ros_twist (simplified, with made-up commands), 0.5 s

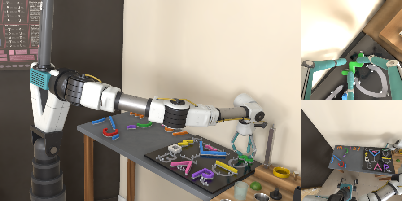R 696 -604 43, 34 6 -94, -93 -16 -35, 31, tips 0 -22 198, 21 8 197, -21 8 197. Base. Camera -766 -1399 833, 67 66 -32, 71 -70 5

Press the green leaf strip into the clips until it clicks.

twist: {linear: {x: -0.026, y: 0.184, z: 0.052}, angular: {x: -0.28, y: -0.01, z: 0.69}}
gripper: {position: 0.039}
thumb: {thumb_x: 0.000, thumb_y: -0.021, thumb_z: 0.008}
index: {index_x: 0.025, index_y: 0.015, index_z: 0.009}
middle: {middle_x: -0.026, middle_y: 0.016, middle_z: 0.010}
cmd_vel: {linear: {x: 0.001, y: 0.000}, angular: {z: 0.001}}
